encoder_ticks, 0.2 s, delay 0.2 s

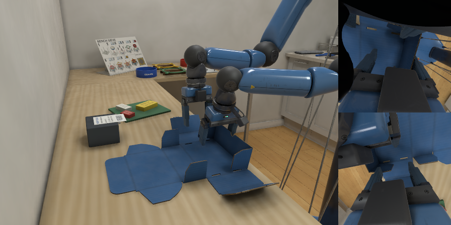R joints -10 25 74 8 -99 -79, 575 -96 84, -1 13 -99, 100 2 -1, 74. L joints -22 23 70 15 -87 -66, 533 -28 44, -1 -27 -96, -100 -3 2, 94. Torso joints 818. Base. Camera 909 673 432, -27 -90 -35, -96 29 -1
1932,2334,2892,2137,925,1144,74,1797,2307,2841,2213,1054,1297,94,818,0,0,2048

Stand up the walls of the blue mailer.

1931,2321,2886,2136,950,1142,75,1803,2332,2744,2215,1124,1274,94,817,0,0,2048
